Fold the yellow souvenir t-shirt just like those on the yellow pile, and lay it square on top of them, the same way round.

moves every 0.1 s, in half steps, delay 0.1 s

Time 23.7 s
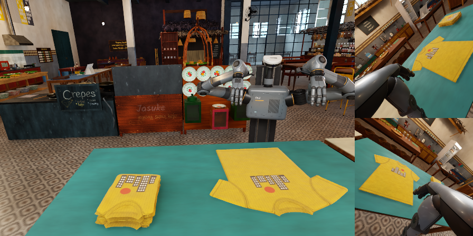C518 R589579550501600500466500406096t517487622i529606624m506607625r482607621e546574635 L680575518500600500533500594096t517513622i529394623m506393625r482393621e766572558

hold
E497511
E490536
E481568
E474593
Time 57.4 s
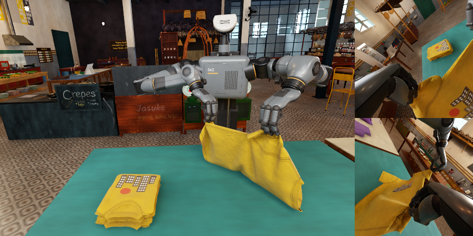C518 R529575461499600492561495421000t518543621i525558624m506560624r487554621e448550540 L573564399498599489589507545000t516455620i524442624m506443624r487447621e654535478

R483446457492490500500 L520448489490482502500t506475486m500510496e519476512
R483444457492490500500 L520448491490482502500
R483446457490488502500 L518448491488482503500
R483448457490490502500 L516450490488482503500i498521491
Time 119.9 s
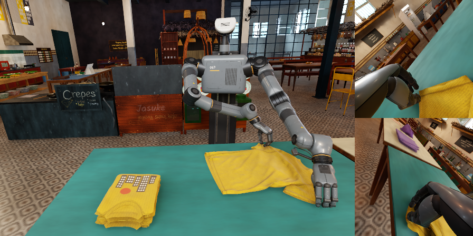C518 R624640526500600500575500434010t517533624i525560624m506560624r486560621e518568541 L625639401501598480536519591010t517467624i525440625m506440624r486440621e635573517

R504502517i500500501 L501504487t500500499
R503502514
L501502498
R502502501
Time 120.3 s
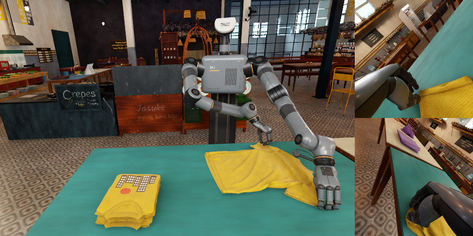C518 R625640529500600500575500434010t517534624i525560625m506560624r486560621e519569541 L625639398501598480536519591010t517467623i525440625m506440624r486440621e629563511

Rm500500501
Rt501499500 Lt500499501
hold
Rt501498500 L502502500
R500494498 L496498501500502500500e511522512
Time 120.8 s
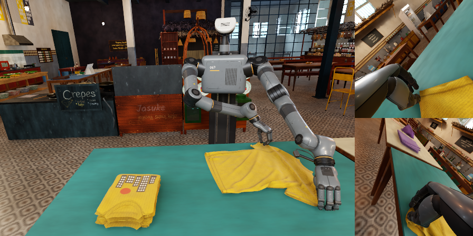C518 R625640530500600500575500434010t517534623i525560625m506560625r486560621e519569541 L625639398501598480536519591010t517467624i525440625m506440624r486440621e628563510

R500480498500498500500m500501500 L500484502e527546526
R497466495500494500500 L508468506500504500500m500499500r500499500e538552534
R492456494500492500500t499500500 L509454512498508499500t500501500e541544533
R483454490500490498500t499499500i500502500m500502500r500502500 L510452524501512498500t500503500i500498500m500498500r500498500
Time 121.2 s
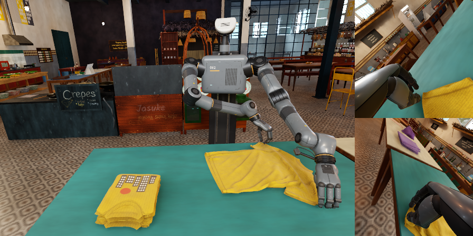C518 R625636529500600500576500435012t518532624i525560625m506560625r486560621e517567540 L626636398500598480538518591010t517466624i525440625m506440624r486440621e633570515

R469458483500486500500 L512452538506516499500
R452464473500486500500t500497500i500504500m500503500r500504500 L513456550508520500500t500503500i500496500m500497500r500497500
R438468466500484500500t500498500 L514458562510520499500t500502500
R424472462500484500500t500497500i500504500m500503500r500504500e428438494 L515460573510520499500t500503500i500496500m500496500r500496500
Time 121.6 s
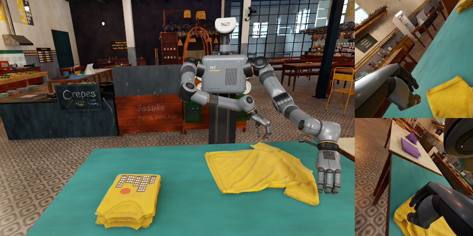C518 R618627525500600500582500443015t517531624i525562625m506563625r486563621e509559537 L628625406500598483548515586015t517469624i525438625m506438624r486437621e644578523

R413474458500484500500 L513464581510522499500
R408478455500484502500t500496500i500503500m500504500r500503500 L513468590512522497500t500504500i500497500m500497500r500497500
R406482456500486502500 L516472593512522497500m500498500
R409486457502486500500t500496500i500503500m500504500r500503500 L516478593510522499500t500504500i500497500m500497500r500497500
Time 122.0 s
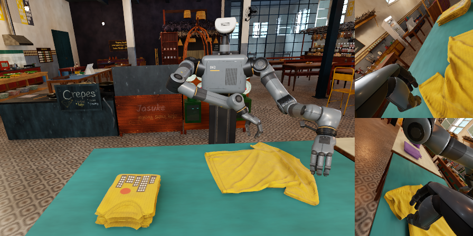C518 R600621516500600499589499453022t517528624i525566625m506566625r486567621e493545537 L631617424500599490561508579022t517472624i525434625m506434624r486433621e655583534

R413490460502484500500 L516484593510520499500
R423494466500484502500t500497500i500503500m500503500r500503500e473420509 L513488592512520499500t500503500i500497500m500497500r500497500
R431496472500484502500e489418507 L510494586513524501500
R438500477500484502500i500502500r500502500e503420503 L507500583511526501500t500502500i500498500m500498500r500498500e526506543
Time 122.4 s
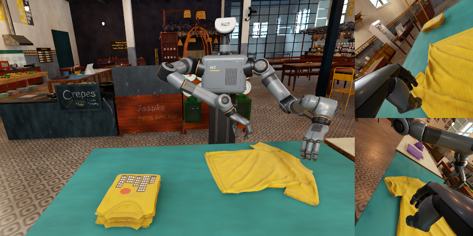C518 R581618508501600500593499464029t517524624i526569625m506570625r485570621e482530541 L635613444500600497573502569029t517476624i526431625m506431624r485430621e665587546

R443502480500486502500e522418496 L502502582509526502500
R448506484502486501500t500499500m500501500r500501500e562392486 L499504583507526502500i500499500m500499500
R449512486502488500500e621374479 L497508585507528504500
R447504479498490500500t500498500i500501500r500501500e630394485 L495508584507528504500t500501500i500499500m500499500r500499500
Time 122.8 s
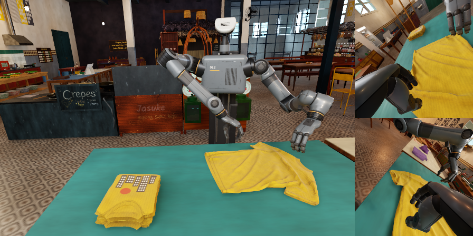C518 R568619504501600500597499475032t517523624i526571625m506571625r485572621e487510540 L635613463500600502584499554032t516478624i526429625m506429624r485429621e670588557

R446502477499488502500t500499500e589444494 L493508584509528502500
R450506484500486502500t500499500i500501500m500501500r500501500e528488497 L487510586509528502500t500502500i500499500m500499500r500499500
R449510488502486500500e475518500 L480510584507528502500
R454512489502486500500t500499500i500501500m500501500r500501500e449530503 L478510584507528504500i500499500m500499500r500499499
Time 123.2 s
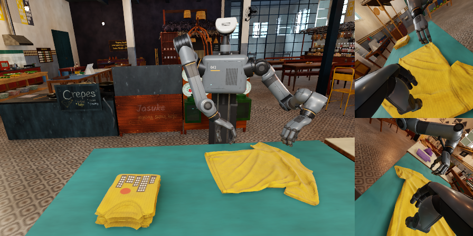C518 R558620499500600499599499485034t516521624i526572625m506572625r485573621e506496538 L634615482499600507594498535034t516479624i526428625m506428624r485428621e674589568

R461512492500486500500e451534502 L482512583509526504500
R469512491500488500500t500499500m500501500r500501500e463530501 L485516580507524502500i500499500m500499500r500499500
R474512494500488500500e475526500 L485518578503522503500
R474514496500488500500e480522501 L483522577499518502500
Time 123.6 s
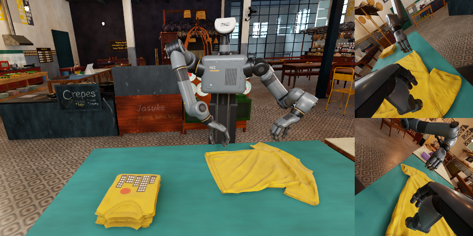C518 R548622497501600500600499495036t516521623i526573625m506573625r485574621e496503538 L630617500500599511599498516036t516480624i526427625m506427625r485427621e675589578

R474518496500492500500e485524498 L480530575496514501500
R479520497500494500500e491522496 L481536569494510501500
R483520498500494500500e497522495 L482538560494508501500
R489518499500494500500e495520497 L485532547494506501500
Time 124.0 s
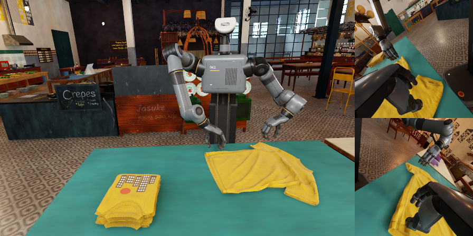C518 R543626496501600500600499502036t516520623i526573625m506574625r485574621e492508538 L626623516500600508600500505036t516480624i526426625m506426625r485426621e675588594

R494514500e492516500 L488524534496504501500
R497506497e496510499 L493514520
R498504500e496504501 L496506509
Re498502500 L498502500500500500500
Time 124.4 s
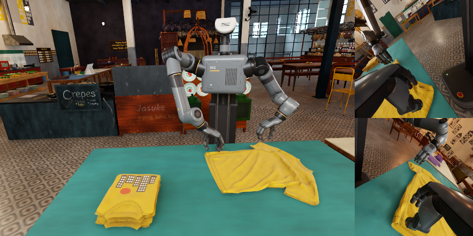C518 R541629496500600500600500505036t516520623i526573625m506574625r485574621e491511538 L624629524499600505600501501036t516480624i526426625m506426625r485426621e674586602

R500500500
L502500500
hold
R500500500500498500500 L499500502
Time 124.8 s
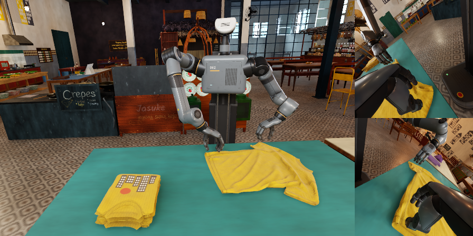C518 R541629496500600500600500504036t516520623i526573625m506574625r485574621e491511538 L624629524499600505600501501036t516480624i526426625m506426625r485426621e674586602

R499506504500496500500 L491508506496500499500
R498514509500494500500e494514500 L486516512494500500500
R499518511500494502500e488520501 L487518514494500500500
R498520507500494502500 L488518511494500500500
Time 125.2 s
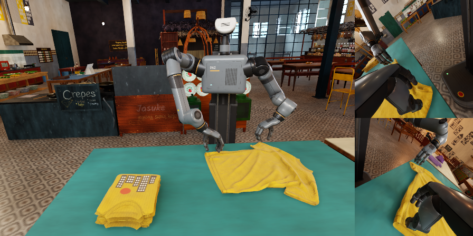C518 R541631497500600500600500507036t516520623i526573625m506574625r485574621e491513538 L622631526500600503600500501036t516480624i526426625m506426625r485426621e673586605

R499522502 L493522506496500499500
R500524502500498500500e492526500 L499524502
R502524501 L500524500
R500524500 L500524500
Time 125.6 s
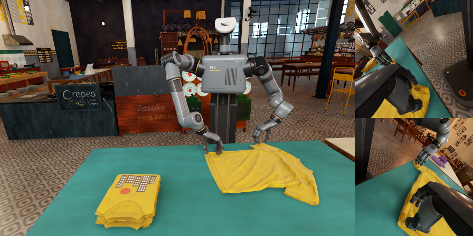C518 R541636498499600500599501510036t516520623i526573625m506574625r485574621e489518537 L621636527500600500600500501036t516480624i526426625m506426625r485426621e672586607

R500516500 L500514500
L500504500
hold
Ri500501499
hold
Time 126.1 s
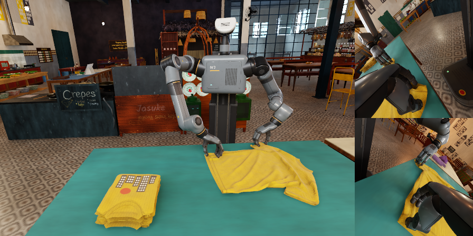C518 R541639498500600500599500510036t516520623i526573624m506574625r485574621e489521537 L621639527500600500600500501036t516480624i526426625m506426625r485426621e671586607

Rm500500499
hold
R500500498i500500501
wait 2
Rm500500501
hold
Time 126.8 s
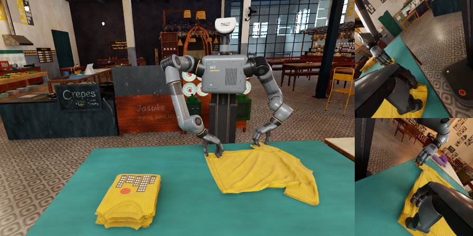C518 R541639498499600500599501510037t516520623i526574625m506574625r485574621e489521537 L621639527500600500600500501036t516480624i526426625m506426625r485426621e671586607

R500502500
L500504500
R498504500i500500499
R498504500 L500504500
L500506500
L500506500t501501500
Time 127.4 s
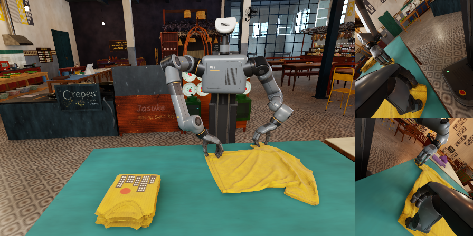C518 R540639498500600500599500510037t516520623i526574624m506574625r485574621e489521537 L621640527500600500600500501036t516480624i526426625m506426624r485426621e671586607

R500506500500500500500
hold
Ri500500501m500501500
Lt501501500
Rt501499500
hold
Ri500501500 Li500499499
hold
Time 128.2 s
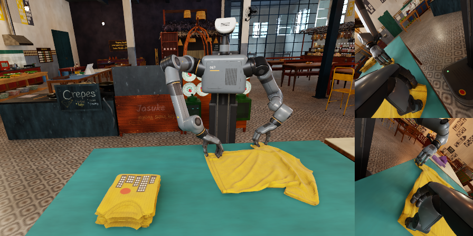C518 R541639498500600500599500510037t517520623i526573625m506574624r485574621e489522537 L621640527500600500600500501037t517480623i526426624m506427624r485426621e671586607

Rt500501500i500499500r500495500 Lt501500500i500501500r500505500
Rt501514498i499492499m500497500r501494500 Lt501487497i499508499m500503499r501506500
Rt502527493i499485497m500493498 Lt502473493i499515497m500507498
Rt503535487i498480494m500489497r500497500 Lt504465488i498519495m500510497
Rt503527489i499483494m500489497r500496500 Lt503474490i499515496m500509498r500503500
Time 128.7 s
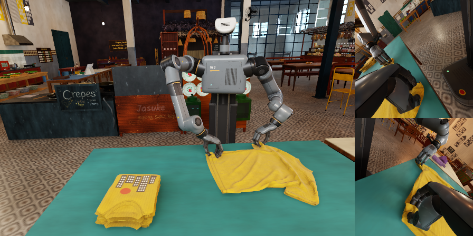C518 R541640498500600500599500510011t518538620i525563623m506569623r486568621e489522537 L621640527500600500600500501012t518463619i525437622m506431623r486432621e671586607

Rt502514494i499488496m500492498r500494500 Lt502485494i499511497m500508499r500505500
R498502500t501509497i499490497m500495500 L500502500t502489496i499511497r500506500
R500504500t501504499i499491498m500498501r500495500 L500504500t501493498i499510498m500505500r500505500
Rt500499501i499494499m500499501r500496500 Lt500498500i499507499m500503500r500505500
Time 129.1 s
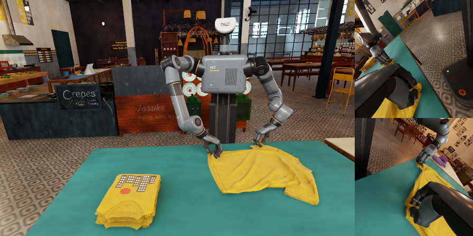C518 R540640498500600500599500510000t518546618i525561623m506561622r486562621e489522537 L621640527500600500600500501001t518455618i525439623m506437622r486437621e671586607

Rt500496503i500496500m500500501r500496500 Lt500502501i500505499m500502500r500504500
R498506500t500499501i500495499m500499500 Lt500500501m500503500r500504500
R498506500t500500501r500498500 Lt500501501m500502500
Rt501510496i499491497m500496499r500498500 Lt501491497i499507498m500504499
Rt503521490i499485495m500493498 Lt503480491i499514495m500507498
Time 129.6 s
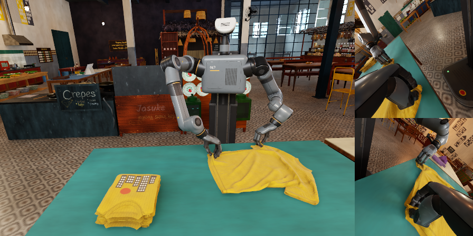C518 R541640498500600500599500510001t518542620i525559623m506560623r486558621e489522537 L620640527500600500600500501001t518459620i525442623m506440623r486442621e671586607

R498504500t503522489i499483494m500493498 Lt503477489i499515494m500508498r500501499
Rt503522489m500494498r500499500 Lt503477488i499516493r500502499
R498506500t504523488i499482493m500494498r500498500 Lt503476488i499517493m500507497r500502500
Rt504524488i498481492m500493497 Li499518493m500508497r500502500
Rr500498500 Lr500502500
Rm500493497r500498500 Lt504476487r500502500
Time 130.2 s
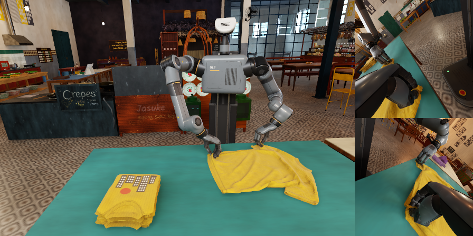C518 R541640498500600500599500510000t517544620i525559624m506557623r487555621e489522537 L620640527500600500600500501000t517457620i524442624m506443623r487445621e671586607

Rt504524487i498480492 Lt504475487i498519492r500502500
Lm500508496
Rm500492497
Rt504525487r500499500 Lm500509497r500502500
R498504500i498480492 L502504500
R499500502r500499500 L502498500t505474487
R498496507i498479491m500492496e485498508 L504492499i498519492m500509496
R497492511t504526486r500499500e484498508 L502486500
